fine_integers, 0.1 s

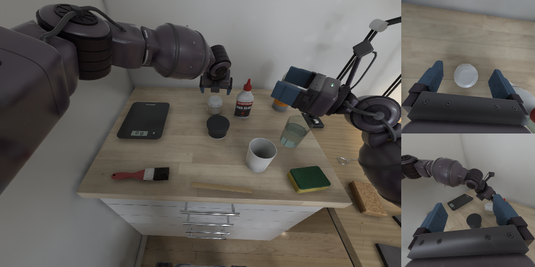R 554 -190 264, 57 82 6, 82 -57 -6, 94. L 778 -35 102, 49 -4 -87, -9 -100 0, 94. Camera 185 3 473, 68 3 -74, 4 -100 0
55445,-19014,26429,-15976,-7734,-16372,9359,77750,-3540,10193,30150,-1305,7930,9366

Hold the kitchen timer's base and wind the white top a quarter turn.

55443,-19031,26421,-15978,-7732,-16373,9359,77612,-3570,9832,30150,-1313,7932,9366
